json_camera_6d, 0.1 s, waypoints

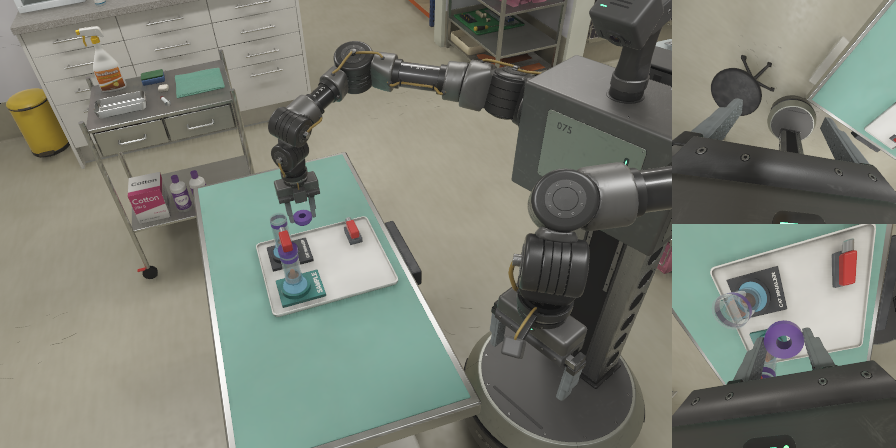R -93 -25 1508, 10 75 66, 96 -25 14, 51. L 286 206 814, 9 75 66, -59 -49 64, 110. Base. Camera 1154, -9 -75 -66
{"right": {"position": [-0.093, -0.025, 1.508], "rotation": [-0.270, -0.615, 0.741, 0.957, -0.254, 0.138], "gripper": 0.051}, "left": {"position": [0.286, 0.206, 0.814], "rotation": [-0.800, 0.451, -0.396, -0.593, -0.491, 0.638], "gripper": 0.110}, "base": [0.000, 0.000, 0.000]}

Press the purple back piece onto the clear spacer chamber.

{"right": {"position": [-0.140, -0.043, 1.515], "rotation": [-0.268, -0.622, 0.736, 0.959, -0.246, 0.141], "gripper": 0.041}, "left": {"position": [0.286, 0.206, 0.814], "rotation": [-0.799, 0.452, -0.396, -0.594, -0.490, 0.638], "gripper": 0.110}, "base": [0.000, 0.000, 0.000]}
